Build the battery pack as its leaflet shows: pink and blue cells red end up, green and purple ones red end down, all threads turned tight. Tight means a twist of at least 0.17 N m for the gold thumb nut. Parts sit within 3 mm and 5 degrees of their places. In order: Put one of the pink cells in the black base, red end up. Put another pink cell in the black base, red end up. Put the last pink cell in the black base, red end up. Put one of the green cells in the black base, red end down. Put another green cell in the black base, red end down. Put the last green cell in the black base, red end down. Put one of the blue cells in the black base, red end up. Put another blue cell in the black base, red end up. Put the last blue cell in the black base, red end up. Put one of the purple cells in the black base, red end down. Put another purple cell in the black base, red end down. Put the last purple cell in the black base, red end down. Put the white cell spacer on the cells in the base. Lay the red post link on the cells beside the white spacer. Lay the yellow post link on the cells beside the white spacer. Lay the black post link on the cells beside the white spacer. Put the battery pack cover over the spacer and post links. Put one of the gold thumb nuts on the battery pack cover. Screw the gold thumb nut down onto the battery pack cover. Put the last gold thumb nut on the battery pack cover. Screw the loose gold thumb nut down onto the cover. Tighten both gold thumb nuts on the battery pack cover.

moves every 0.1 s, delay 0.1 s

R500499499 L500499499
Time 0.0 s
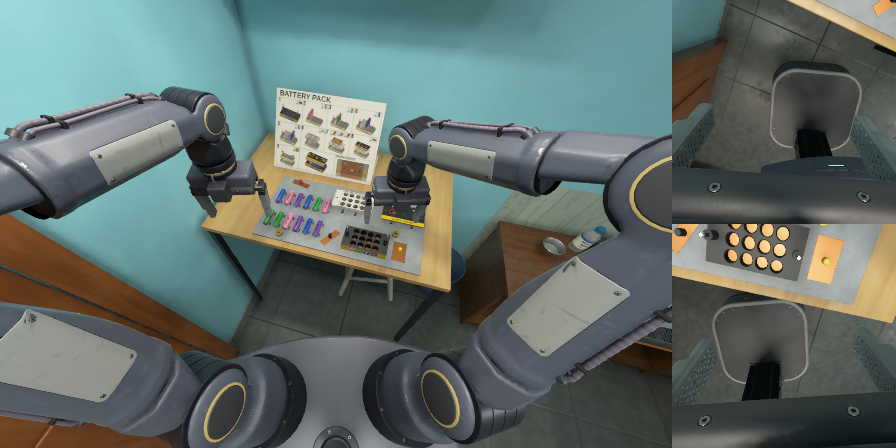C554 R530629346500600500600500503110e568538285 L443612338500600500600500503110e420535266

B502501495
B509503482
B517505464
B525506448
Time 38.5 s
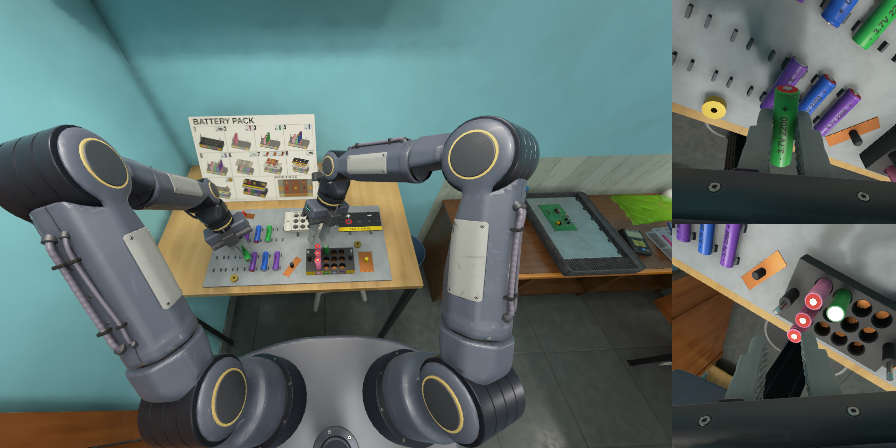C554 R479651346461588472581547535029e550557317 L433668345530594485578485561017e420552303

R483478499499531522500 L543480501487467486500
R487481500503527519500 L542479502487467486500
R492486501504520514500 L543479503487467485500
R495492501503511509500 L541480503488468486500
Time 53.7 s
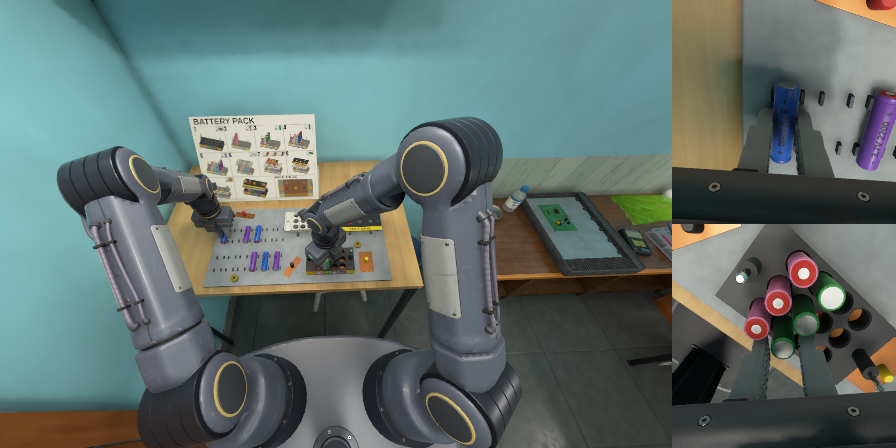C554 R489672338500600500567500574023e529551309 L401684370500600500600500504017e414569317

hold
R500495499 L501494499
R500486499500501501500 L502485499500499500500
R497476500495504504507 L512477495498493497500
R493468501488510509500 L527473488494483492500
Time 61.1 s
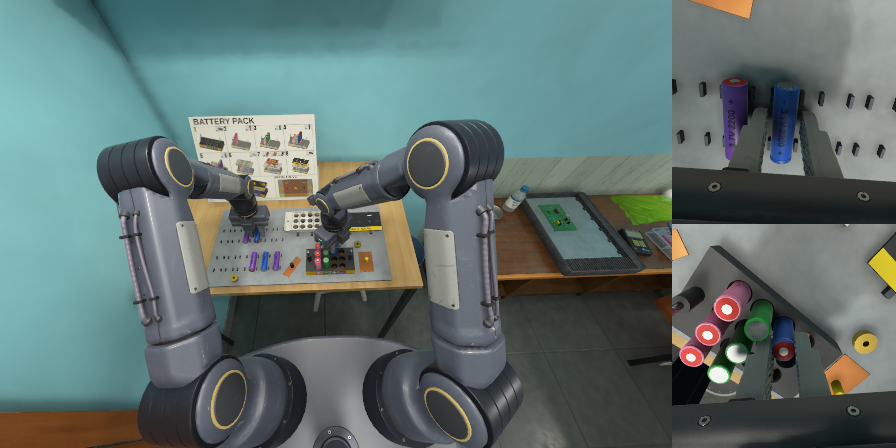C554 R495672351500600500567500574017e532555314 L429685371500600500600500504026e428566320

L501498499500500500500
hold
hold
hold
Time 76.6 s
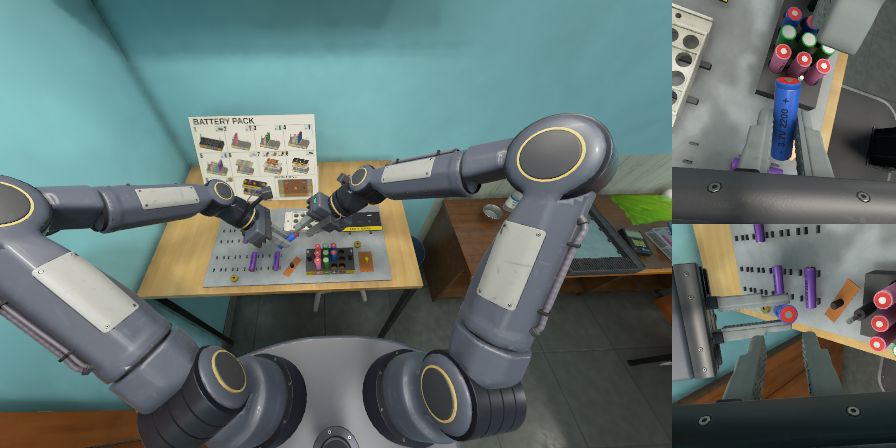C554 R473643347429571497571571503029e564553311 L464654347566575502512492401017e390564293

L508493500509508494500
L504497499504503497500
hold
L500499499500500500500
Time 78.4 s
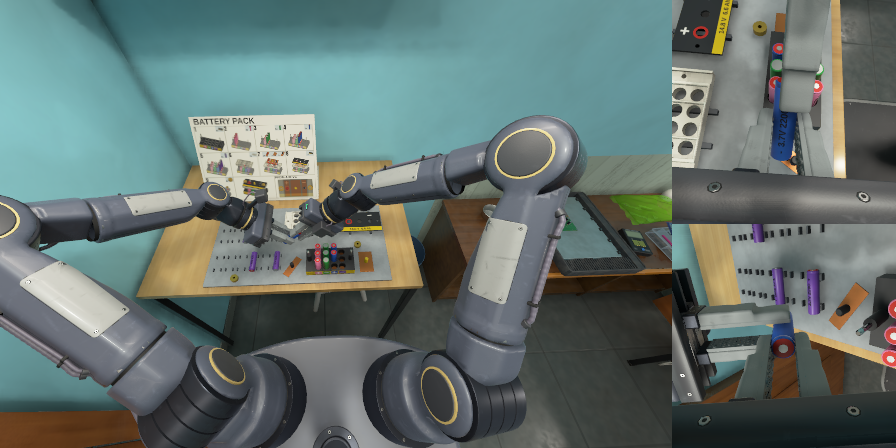C554 R468648347430571497571570503017e560556315 L465652348571571503505500400017e387567292

R500499499
hold
hold
L499498499
R505500498502497497500 L494493499500499501500
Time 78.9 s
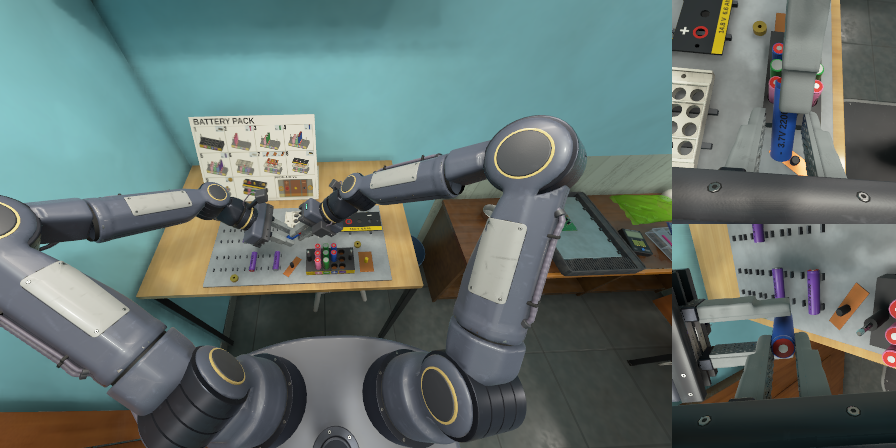C554 R468648347430571497571570503017e559556315 L465652348571571503505500400029e387567292

R510501496504493493500 L486489501499497502500
R516502493506487488500 L476495507495488505497
R522503490508483483500 L469505513490478509500
R528503490509479479500 L468514517487471512500
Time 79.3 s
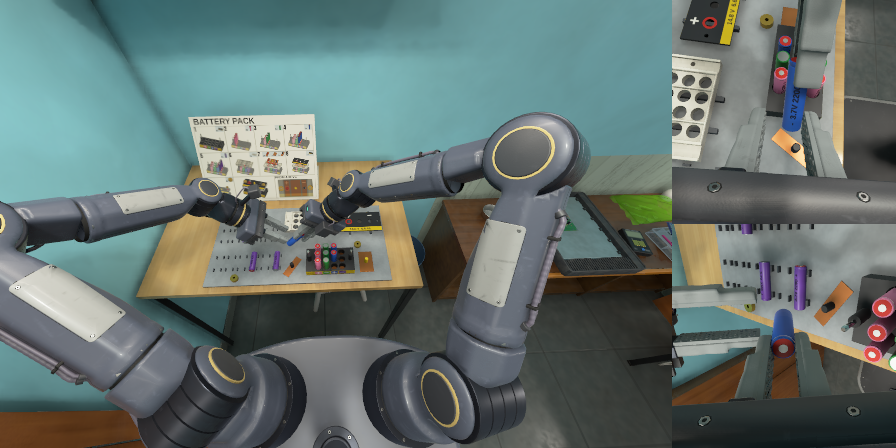C554 R472649345440580493578560518017e554551311 L458650350566574508517495401029e389562288

R531503490511477477500 L468519519486467513500
R532504490511477476500 L469521519487466514500
R531503490511477477500 L469521518487467514500
R530502491510478478500 L468521518486467514500
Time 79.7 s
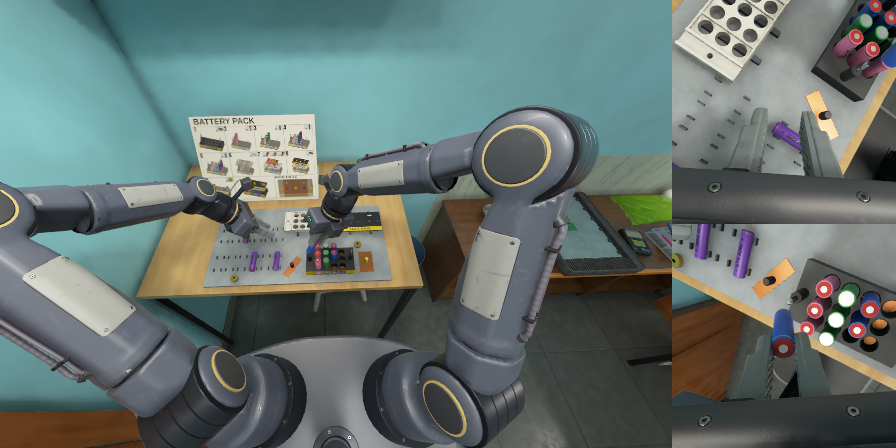C554 R485650341472596492581528551017e546544303 L444659358545588518561484423026e400556293

R526501493508481481500 L468521517486467513500
R519500495506486486500 L468521517486466514500
R513500497505491491500 L469520516486466514500
R507500498503495495500 L471518514486469513500
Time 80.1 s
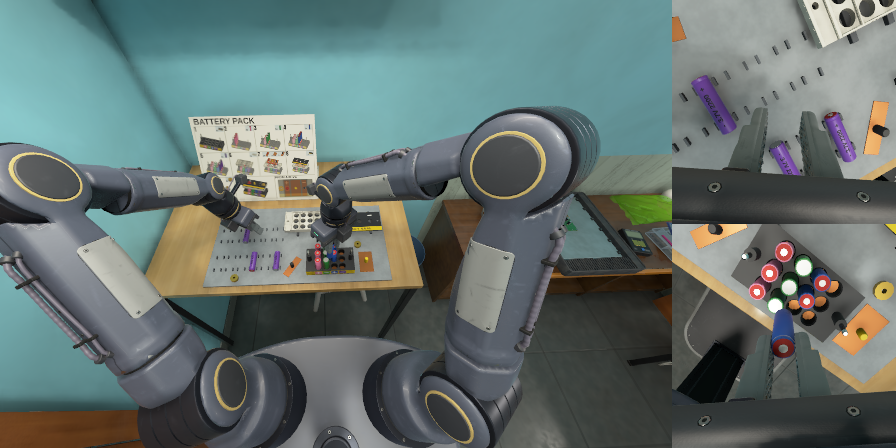C554 R494651339497600499570503572017e541542299 L430668366519597514592487464026e413556304

L475516511488472511500
L481512508491479509500
L488508505494486506500
L494503502497493503500
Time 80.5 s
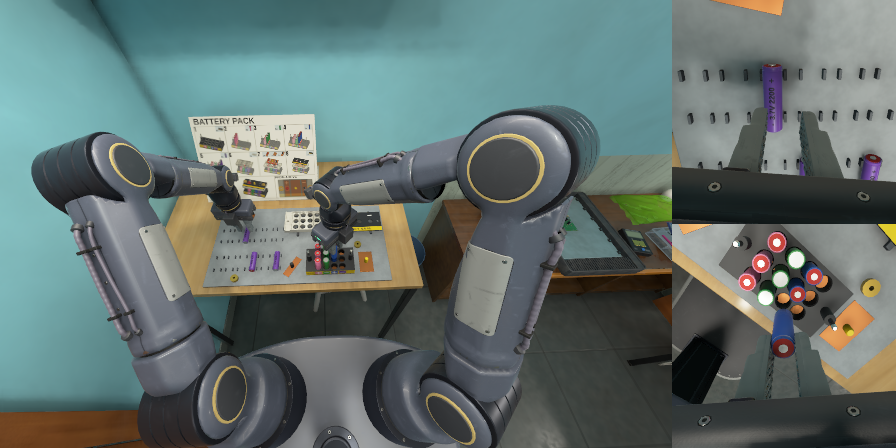C554 R495651338500600500568500574017e540542298 L420675370501600501600499502026e421561314

hold
hold
hold
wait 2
L502499499
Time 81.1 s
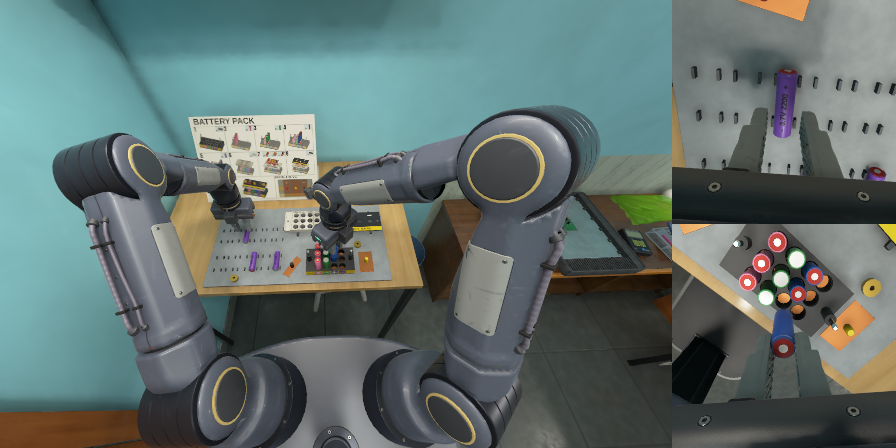C554 R495651338500600500568500574017e540542298 L419675371500600500600500504026e421562314

hold
hold
hold
R501509499 L500506499
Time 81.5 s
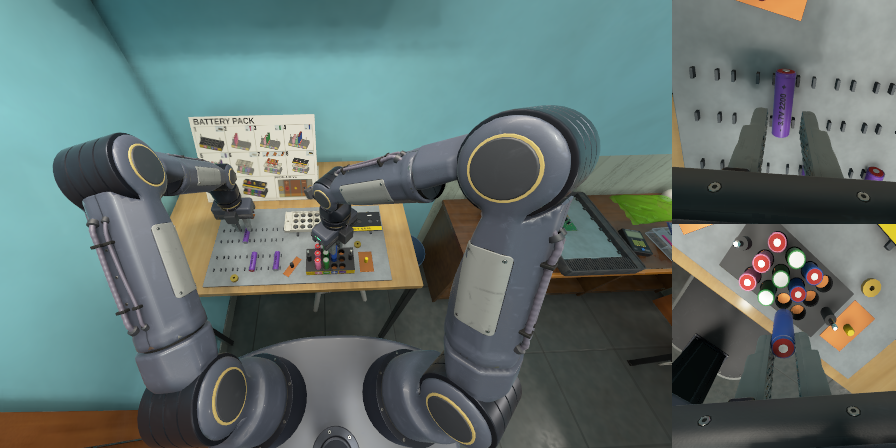C554 R495651338500600500568500574017e540542298 L420675371500600500600500504026e421561314

R501520499 L500512499
R501529499 L500516499
R500532499 L501516499
R500530498 L500515499
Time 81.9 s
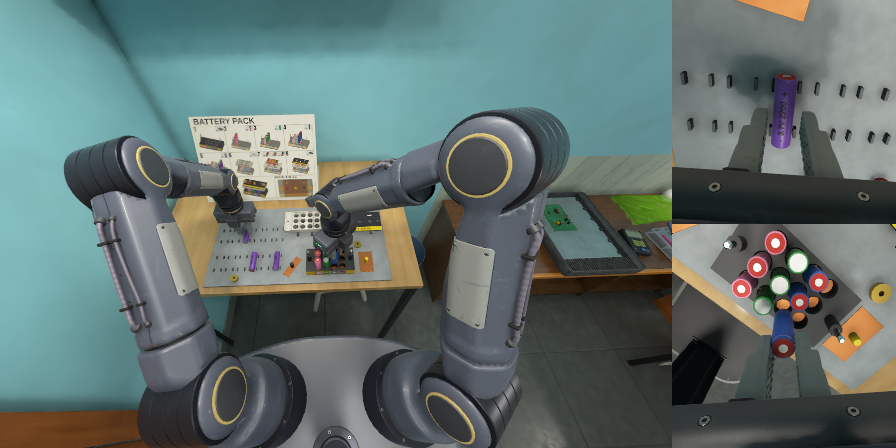C554 R495664338500600500568500574017e536546304 L420682371500600500600500504026e421565317

R501524499 L500512498
R501518499 L500505499
R500515499 L501501499
R501508499
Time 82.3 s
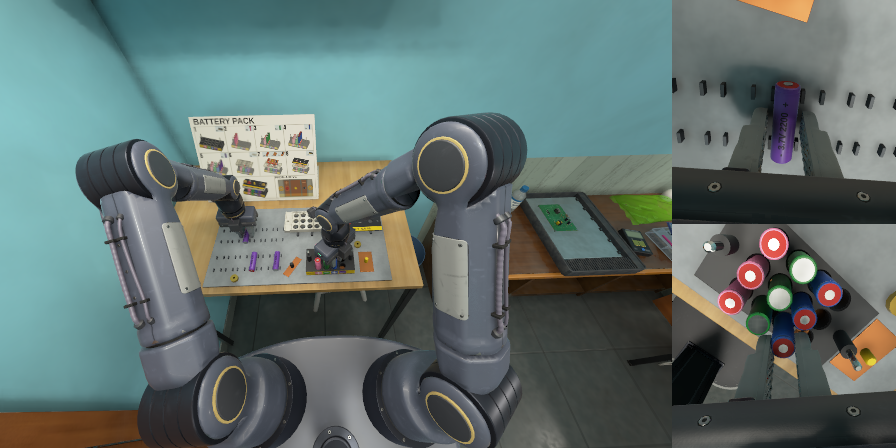C554 R495672338500600500568500574017e532550308 L419685371500600500600500504026e421567318

R501502499
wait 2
R500499499500500500510 L501499499500500500474
R500499499500500500506
hold
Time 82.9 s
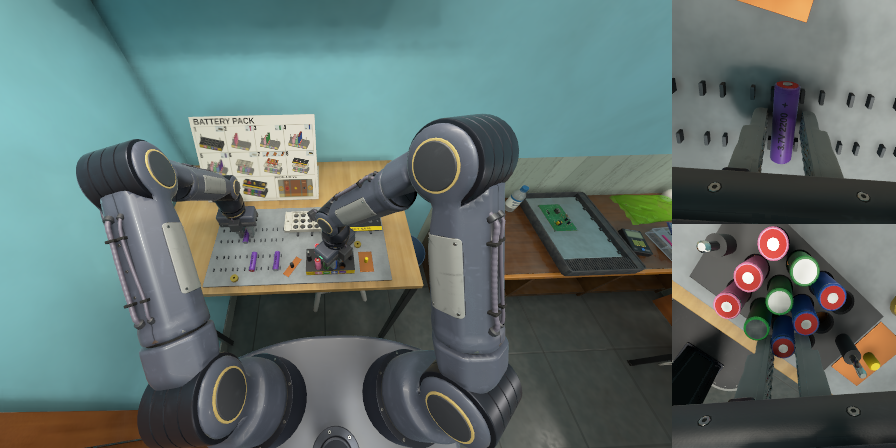C554 R495672338500600500568500574017e531550309 L420685370500600500600500504023e421567319

hold
hold
hold
R501495499 L501494499
R501486499500501501500 L502485498500499500500
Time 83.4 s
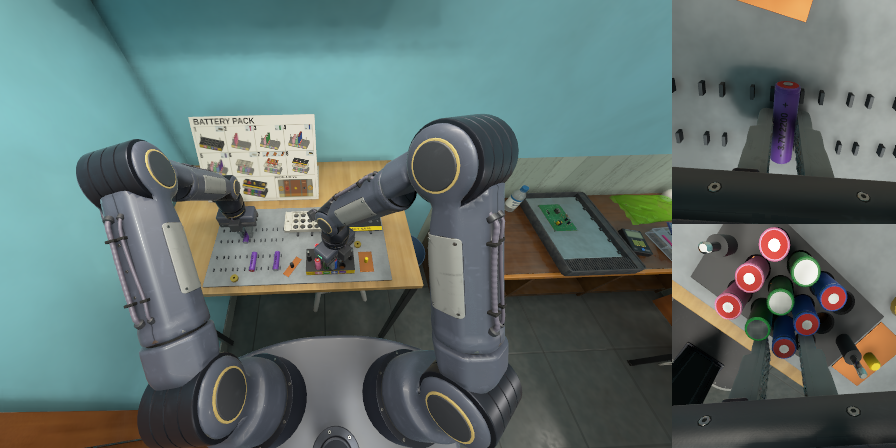C554 R495671338500600500568500574023e532550308 L420684370500600500600500504017e421567318

R496476500497505505506 L509477494497492497500
R488467502492511511500 L520473488493482493500
R481466505488517517500 L529474484490474489500
R476470507486522521500 L535477481488469487500
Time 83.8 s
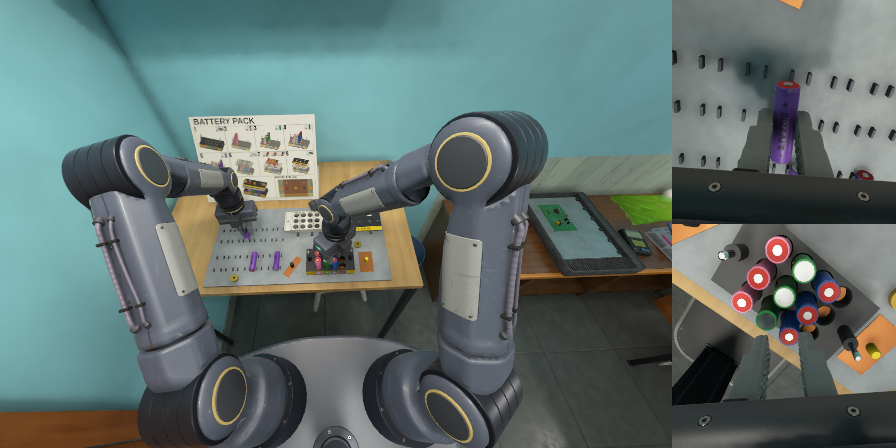C554 R492661339489599493575513565029e543547307 L425675367507600494597494522017e422561314

R474474508486525523500 L537479479487467485500
R474475509488526524500 L537480480487467485500
R475476510490526524500 L536479481487468485500
R476477510492525523500 L538479481487467485500
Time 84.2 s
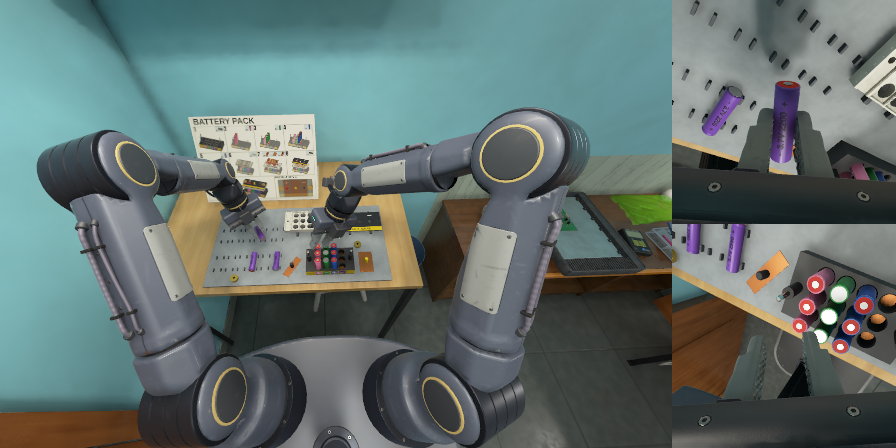C554 R479649343449585487581553525029e555550310 L442666358537592485569484571017e420557310

R481481509494521519500 L537479481487467485500
R487486506497515514500 L536479482487467485500
R493492504499509508500 L534480484487468486500
R498496501500503504500 L531481486488471487500
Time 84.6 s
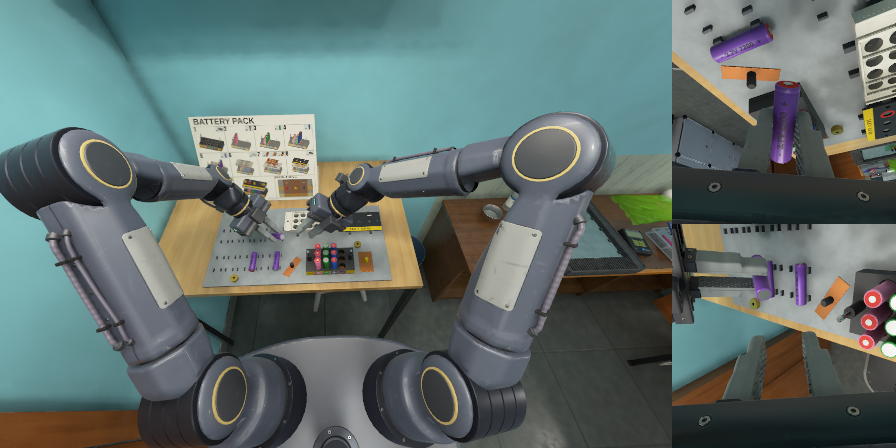C554 R473643347430572497571570504029e563552311 L457657351561579493524490596017e418552303

L526484488490475489500
L518489492494483493500
L511493495496490496500
R500500499 L505496497
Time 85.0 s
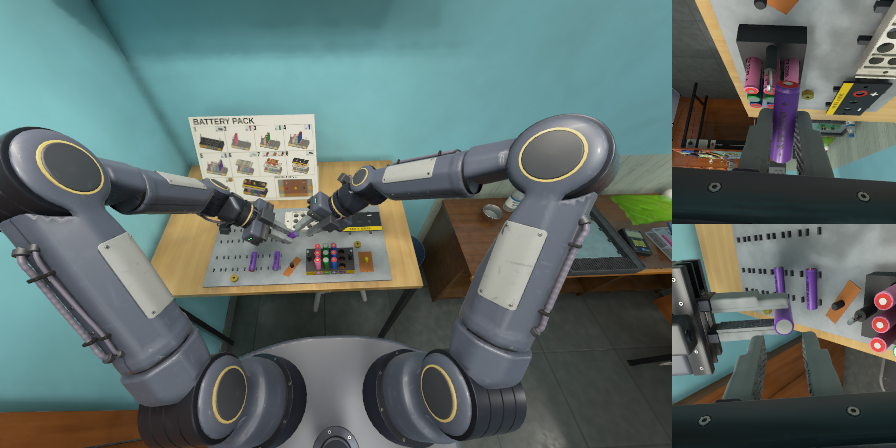C554 R473642347429570497570571503029e564553311 L465652348570572503497499600017e416549298

hold
hold
hold
hold
R495505498
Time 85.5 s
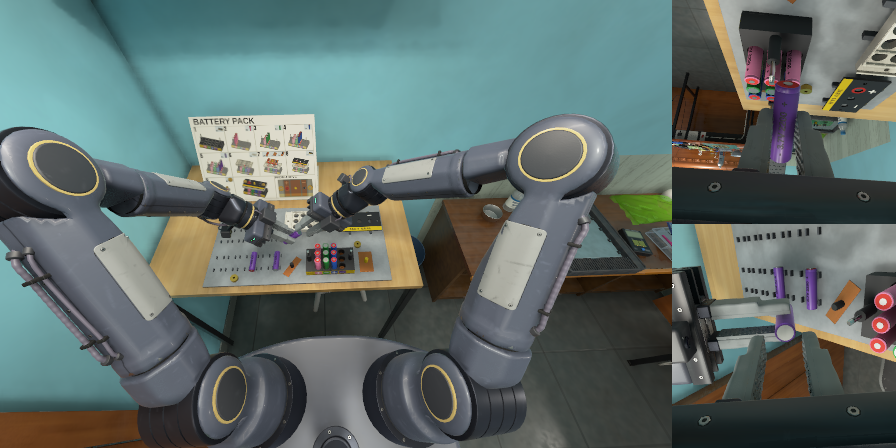C554 R473643347429571497570571503029e564553311 L466652348570571503496500600017e416549298

R490510498
R488512498
R490510498500500500471
R494506499
